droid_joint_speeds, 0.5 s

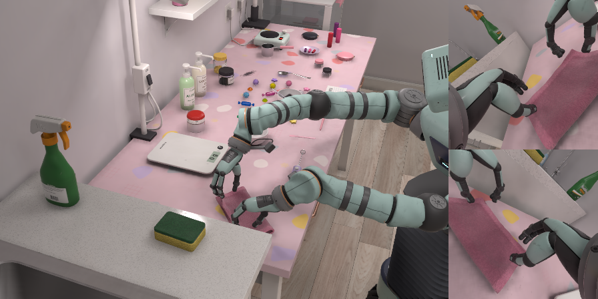R joints 115 49 -63 48 104 -70 30, 839 -176 42, 3 15 -99, 96 26 7, 34, tips 13 17 104, 18 63 105, 3 63 105. L joints 119 23 -58 38 76 -57 46, 848 -41 40, 20 -22 -95, -93 26 -26, 34, tips 13 -16 104, 18 -63 105, 3 -63 105. Torso joints 16. Camera 1295 818 917, -34 -76 -56, -92 40 1

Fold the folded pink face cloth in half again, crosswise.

[-0.18, 0.62, 0.23, 0.92, 0.25, -0.11, -0.26, 0.55, 0.000, 0.000, 0.000, 0.000, 0.000, 0.000, 0.000, 0.000, 0.000, -0.06, 0.58, 0.06, 0.97, 0.51, -0.48, -0.21, 0.55, 0.000, 0.000, 0.000, 0.000, 0.000, 0.000, 0.000, 0.000, 0.000, -0.001]
